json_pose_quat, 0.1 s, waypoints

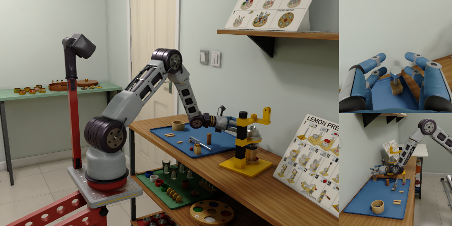R 1067 63 933, 92 -35 -17, -36 -93 0, 41, tips 18 -28 147, 18 28 147, -18 28 147, -18 -28 147. Base. Camera -102 -1180 1449, 49 83 -26, 86 -50 1
{"arm": {"position": [1.067, 0.063, 0.933], "rotation": [0.118, 0.753, -0.137, 0.633], "gripper": 0.041, "thumb": [0.018, -0.028, 0.147], "index": [0.018, 0.028, 0.147], "middle": [-0.018, 0.028, 0.147], "ring": [-0.018, -0.028, 0.147]}, "base": [0.000, 0.000, 0.000]}

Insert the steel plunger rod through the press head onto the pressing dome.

{"arm": {"position": [1.067, 0.063, 0.929], "rotation": [0.116, 0.752, -0.141, 0.633], "gripper": 0.029, "thumb": [0.018, -0.022, 0.147], "index": [0.018, 0.022, 0.147], "middle": [-0.018, 0.022, 0.147], "ring": [-0.018, -0.022, 0.147]}}
